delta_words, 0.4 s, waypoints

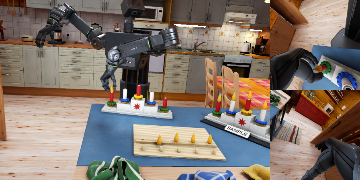R -482 144 1354, 0 100 0, -42 0 -91, 81, tips 13 -10 103, 18 89 104, 3 90 105, -11 90 102, -24 88 86. L -109 353 1276, 31 93 -20, 77 -37 -51, 27, tips 15 -19 104, 20 -59 105, 5 -59 105, -8 -34 50, -18 -33 46. Base. Camera 480, 2 26 96, 100 -7 0

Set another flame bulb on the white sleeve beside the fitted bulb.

R right 0 tipaway 0 L up 18 ccw 2 open 3t498501500i500499501m500498500r500500503l500500502 B500500500
